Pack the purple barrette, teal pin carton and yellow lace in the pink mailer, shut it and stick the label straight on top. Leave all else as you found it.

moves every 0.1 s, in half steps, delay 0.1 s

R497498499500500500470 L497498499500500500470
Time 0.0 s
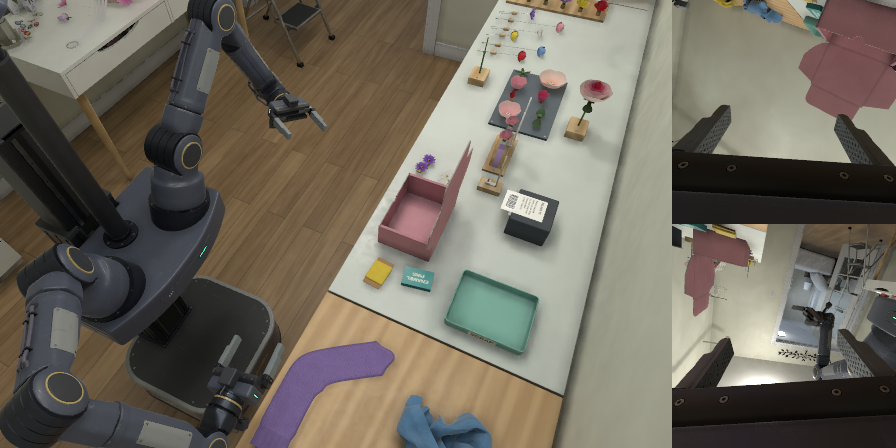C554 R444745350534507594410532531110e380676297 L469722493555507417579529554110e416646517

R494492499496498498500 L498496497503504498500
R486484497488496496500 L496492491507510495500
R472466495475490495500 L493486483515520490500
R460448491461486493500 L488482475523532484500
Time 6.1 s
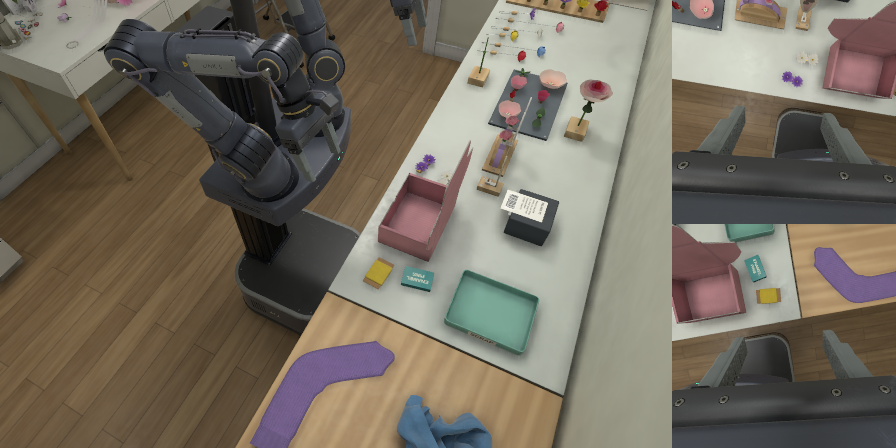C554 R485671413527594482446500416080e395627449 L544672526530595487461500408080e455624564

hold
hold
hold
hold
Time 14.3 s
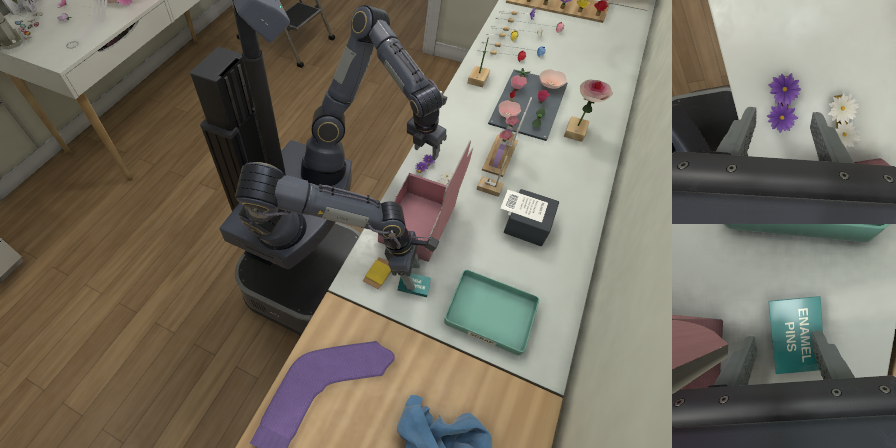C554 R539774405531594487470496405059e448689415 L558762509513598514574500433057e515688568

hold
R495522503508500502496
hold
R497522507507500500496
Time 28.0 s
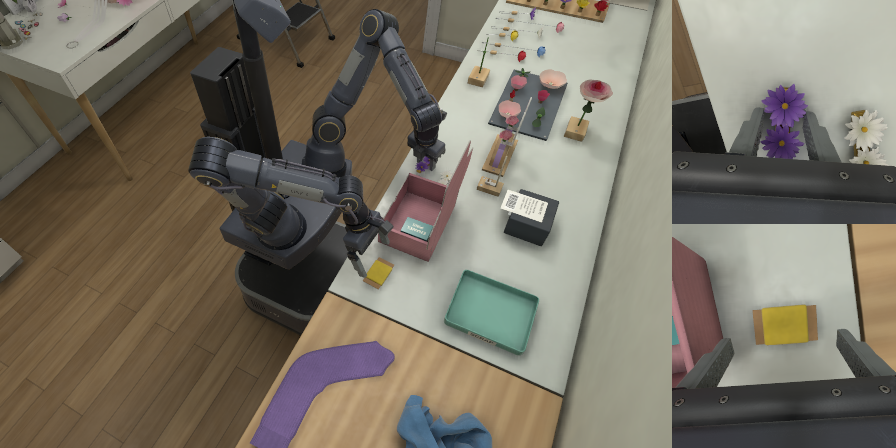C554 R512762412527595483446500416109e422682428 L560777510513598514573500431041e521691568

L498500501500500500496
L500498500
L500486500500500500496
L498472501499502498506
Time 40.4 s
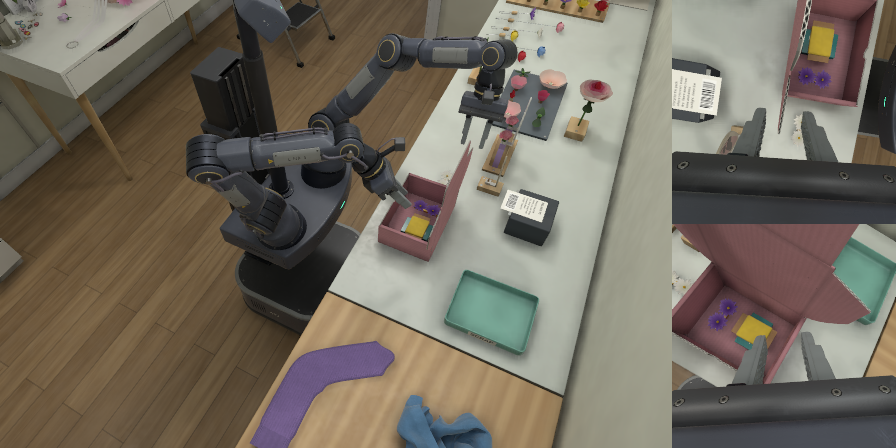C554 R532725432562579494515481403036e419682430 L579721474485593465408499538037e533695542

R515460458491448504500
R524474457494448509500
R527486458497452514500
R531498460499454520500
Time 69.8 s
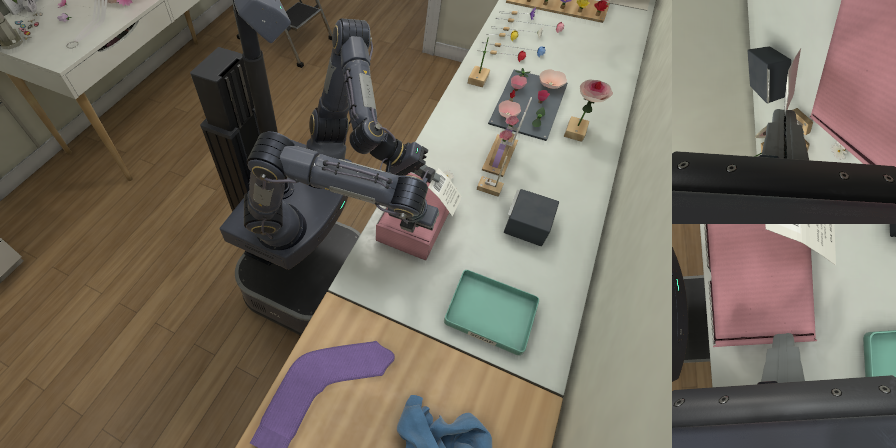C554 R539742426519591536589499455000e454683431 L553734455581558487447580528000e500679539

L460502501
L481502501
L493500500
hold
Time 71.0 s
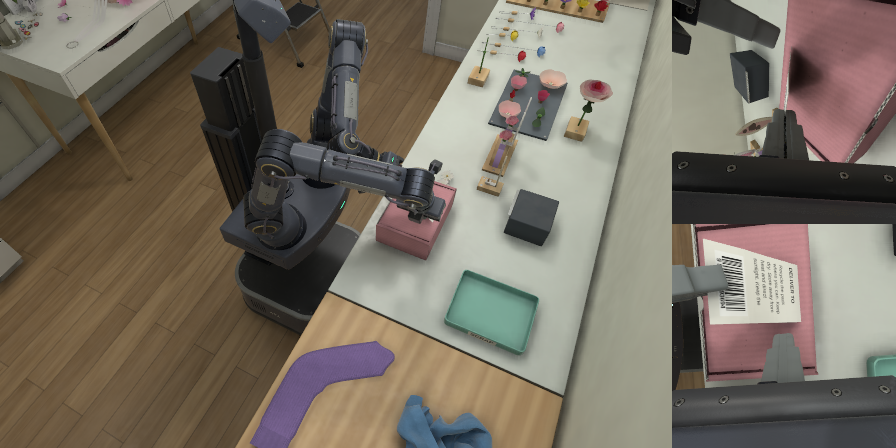C554 R547747438520591536589498454000e459684434 L541743457581558487447580528000e497679536

R526526545 L483540511
R514524531 L487534506
R509526523 L493528505
R504522517 L497514502
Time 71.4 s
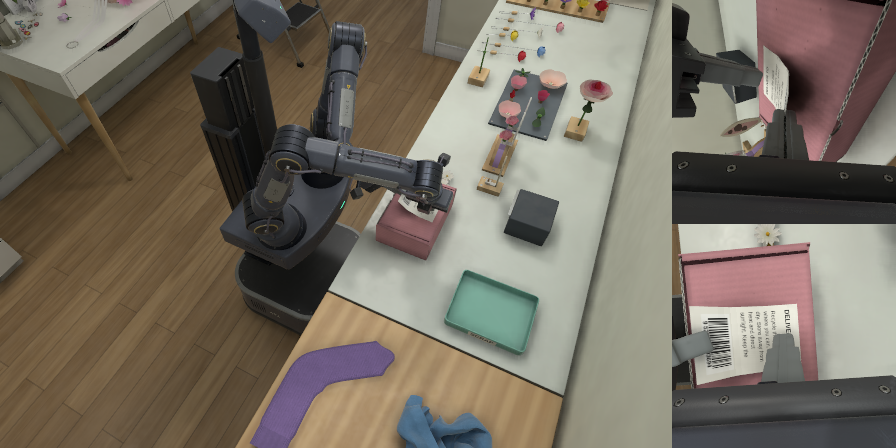C554 R553754449520591535589498454000e465685439 L537752458581558487447580528000e497679534

R502518513
R500510507
hold
hold
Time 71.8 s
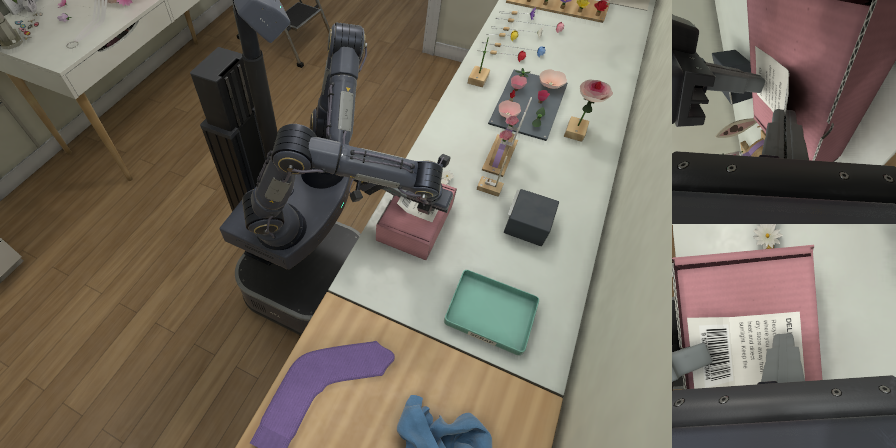C554 R554757451521591535588498453000e466685439 L537754459581558487447580528000e497679533

L498500501500502500514
hold
hold
hold
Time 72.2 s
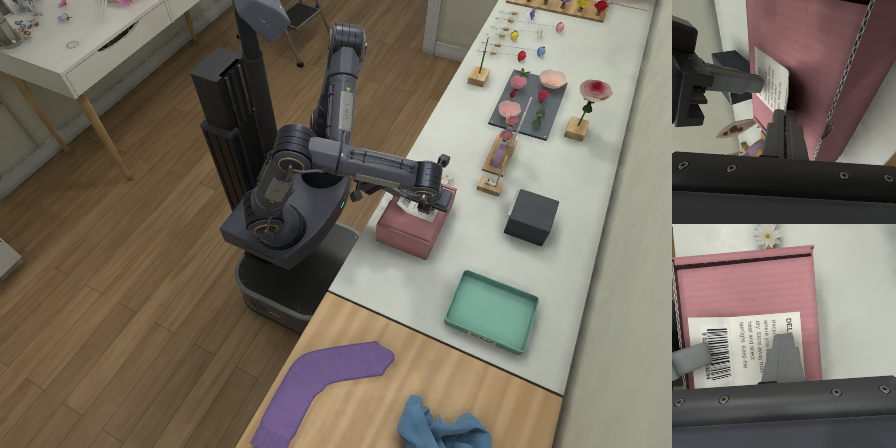C554 R554757451521591535588498453000e466685439 L537754459581558487447580528000e497679533

hold
hold
L492496503
L484496508
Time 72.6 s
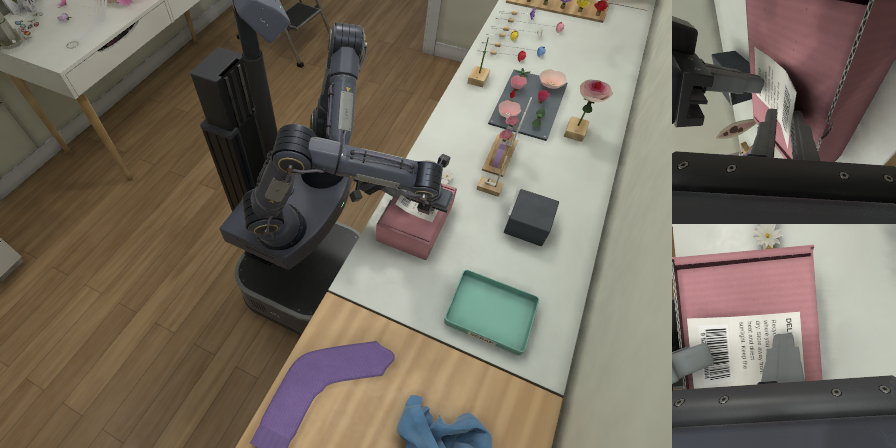C554 R554757451521591535588498453000e466685439 L537754459580558487447580528014e497679533

L472496516
L464496522
L465490531500498500540
L478478542500498500540
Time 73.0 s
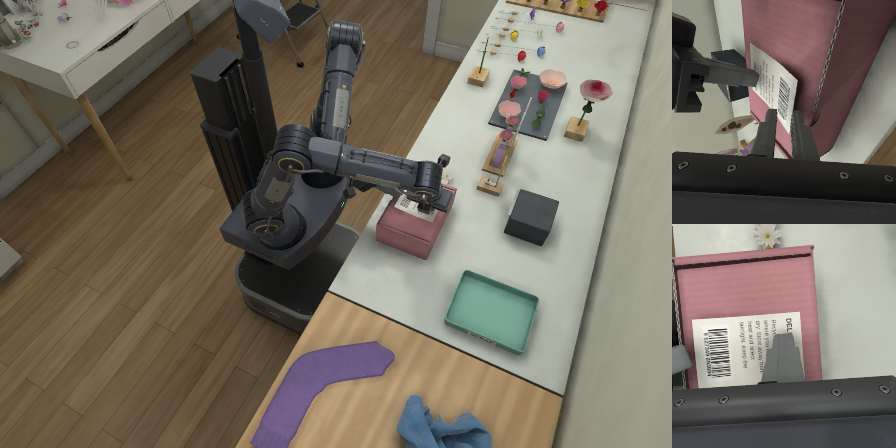C554 R554757451521591535588498453000e466685439 L532753461580558486447580528014e496679535

R499502506501500502528 L493464561500500500540
R497492507 L506452576501500502540
R486484512500500500500 L510446585501500502540
R470476516 L509448581500500500540
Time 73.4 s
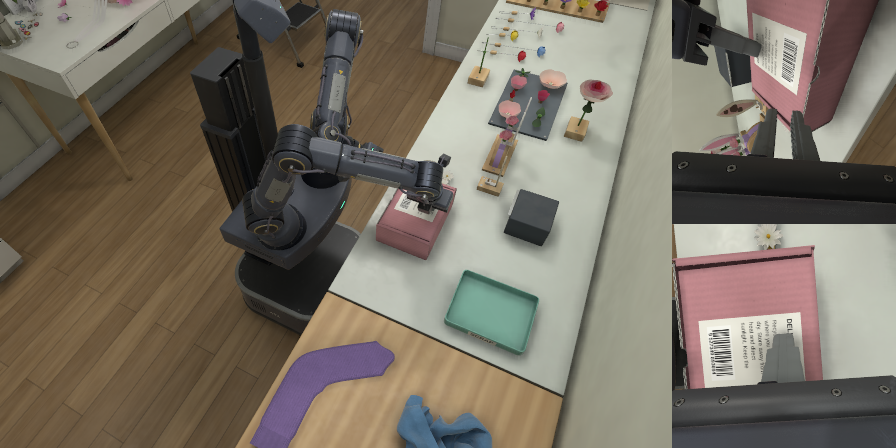C554 R554757451520591536589499453003e467685440 L530746473580558487447580528014e495678551

R455482523 L506458566500500500539
R446492527 L505472543
R451504524 L503484522
R469516514
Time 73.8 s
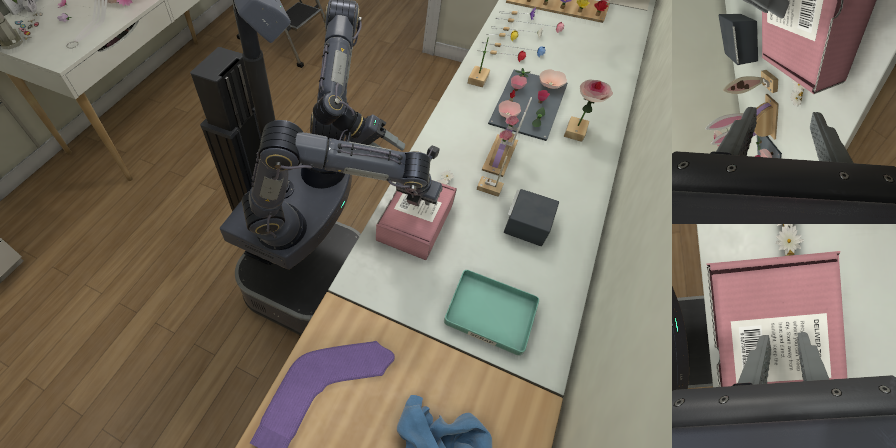C554 R546754456520591535588498453028e457682439 L531737487580559486446580528060e494682570

R484522508 L498498501
R493522505
R497516502
R497508499
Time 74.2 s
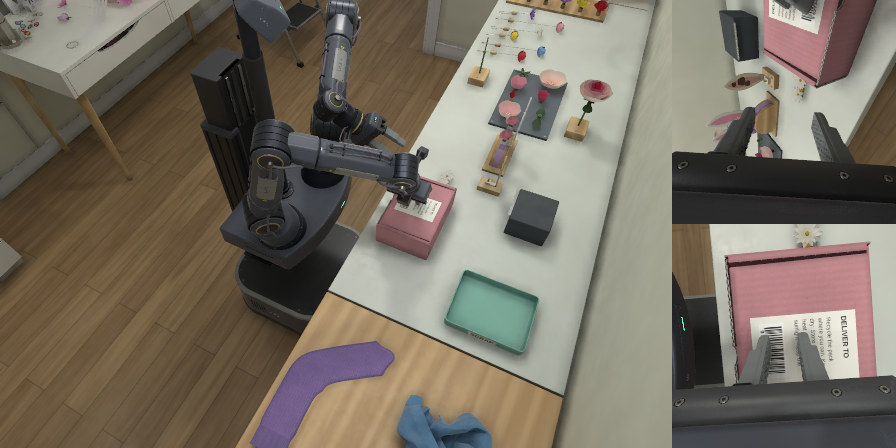C554 R541758458520591535588498453028e454681439 L532737488580559487446579529059e494682571

L500500500
hold
hold
R497498499
R497484499499500503540
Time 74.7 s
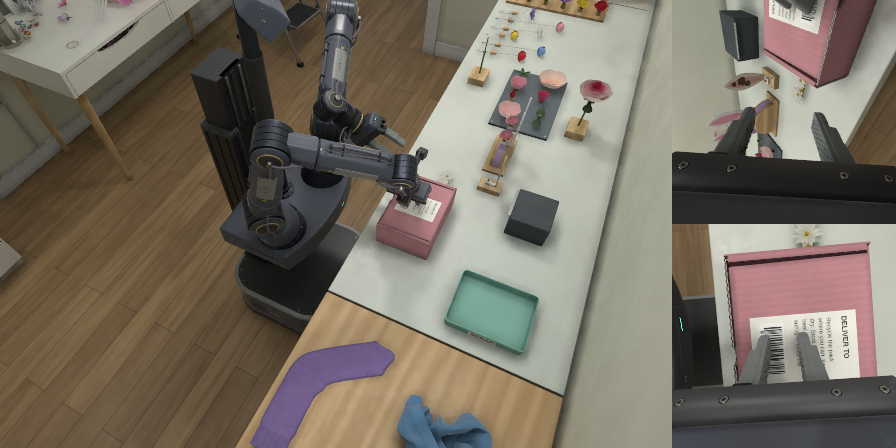C554 R541758458521591535588498453028e454681439 L532737488580559487447580528059e494682571

R492456496500500500540
R480436489500500500540
R459436472500500500540
R440444458500500500540
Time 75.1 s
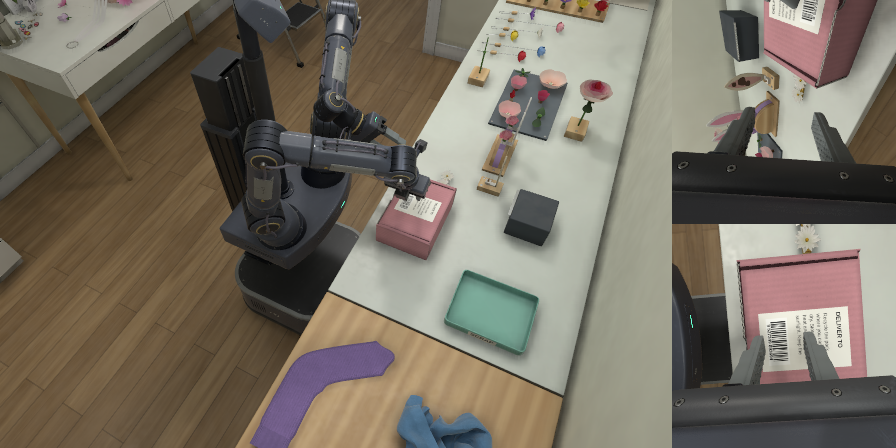C554 R538748456520591535588498453047e451680438 L532737488580559487446580528059e494682571

R427448450
R429454452
R435458455
R444464461
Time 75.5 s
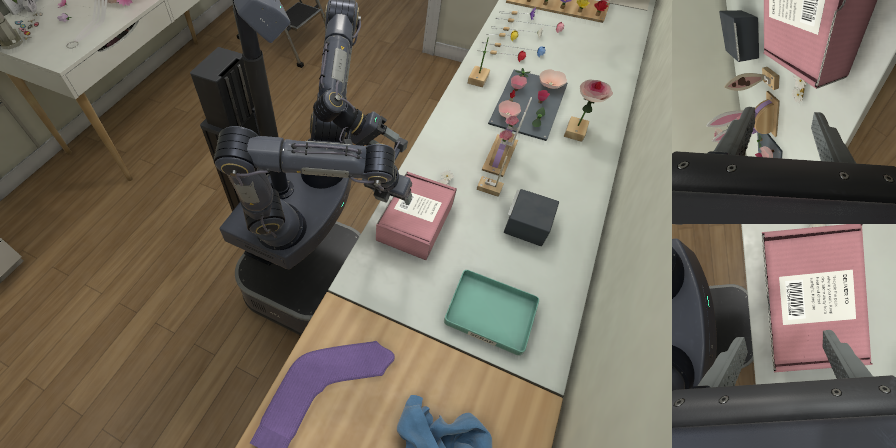C554 R524737446521591535588498453080e436680433 L532737488580559487447580529059e494682571

R459472472
R474484484
R488494493
R494498499
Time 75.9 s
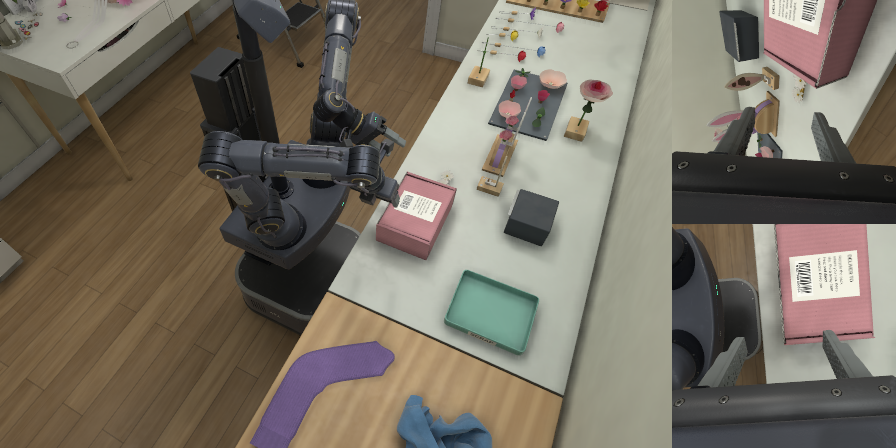C554 R516732440521591535588498453080e427681431 L532737488580559487447580528059e494682571

hold
hold
hold
hold
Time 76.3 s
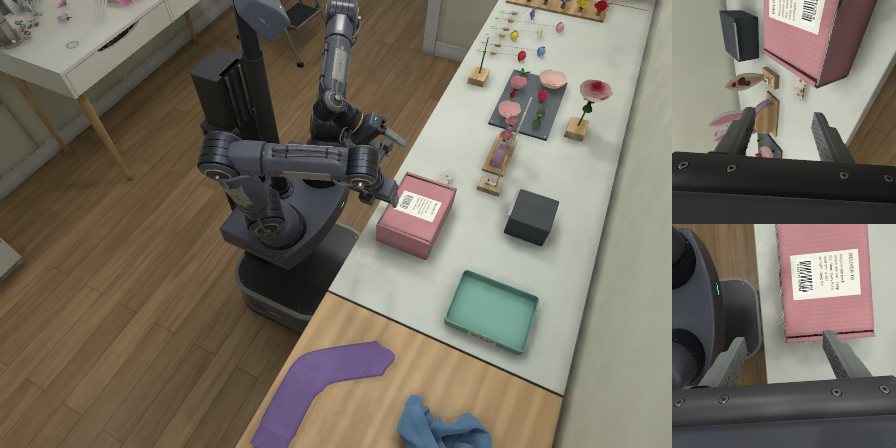C554 R516732440520591535588498453080e427681431 L532737488580559487447580529059e494682571

hold
hold
hold
hold
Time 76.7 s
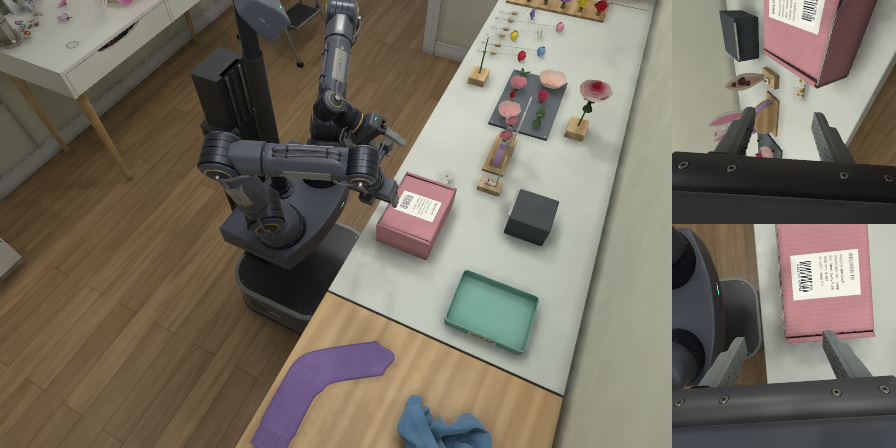C554 R516732440520591535588498453080e427681431 L532737488580559487447580529059e494682571

done
